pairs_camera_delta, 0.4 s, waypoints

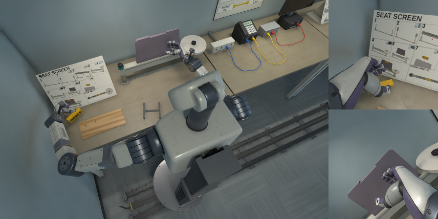R 22 -407 1245, -97 -16 16, 21 -87 45, 58, tips 15 11 124, 21 84 125, 4 83 125, -12 84 122, -27 86 110. L -610 -8 1228, 35 -6 94, 84 46 -28, 44, tips 15 -17 125, 21 -76 125, 4 -77 125, -13 -77 122, -27 -79 110. Base. Camera 1962, 1 -49 -87

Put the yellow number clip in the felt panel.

R: position x=+0 y=-1 z=+0 rotation rx=-0.1 ry=-0.1 rz=+0.3 grip=+1 thumb thumb_x=+0 thumb_y=+0 thumb_z=+0 index index_x=+0 index_y=+0 index_z=+0 middle middle_x=+0 middle_y=+0 middle_z=+0 ring ring_x=+0 ring_y=+0 ring_z=+0 little little_x=+0 little_y=+0 little_z=+0 | L: position x=-31 y=+39 z=+5 rotation rx=-1.8 ry=-1.2 rz=+4.2 grip=+1 thumb thumb_x=+0 thumb_y=+0 thumb_z=-1 index index_x=+0 index_y=+0 index_z=+0 middle middle_x=+0 middle_y=+0 middle_z=+0 ring ring_x=+0 ring_y=+0 ring_z=+0 little little_x=+0 little_y=+0 little_z=+0 | base forward=+0 left=-1 turn_left=+0.0
